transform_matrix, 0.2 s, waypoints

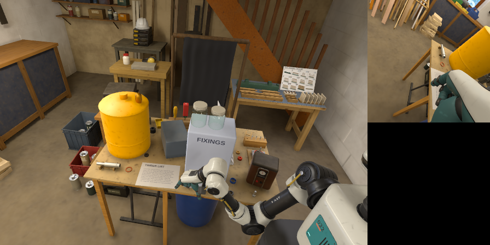R 440 -278 256, 0 0 -100, 91 -42 0, 72, tips 15 -12 123, 15 105 124, 7 44 74, -10 40 66, -21 39 60. Base. Camera 483 295 1038, -1 -82 -57, -100 -3 5
matrix: 0.419 0.908 0.004 0.440 0.908 -0.419 -0.001 -0.278 0.001 0.004 -1.000 0.256; gripper: 0.072; thumb: 0.015 -0.012 0.123; index: 0.015 0.105 0.124; middle: 0.007 0.044 0.074; ring: -0.010 0.040 0.066; little: -0.021 0.039 0.060
base: 0.000 0.000 0.000

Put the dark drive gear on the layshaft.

matrix: 0.419 0.908 0.003 0.441 0.908 -0.419 -0.001 -0.278 0.000 0.003 -1.000 0.255; gripper: 0.071
base: 0.047 0.004 -0.067
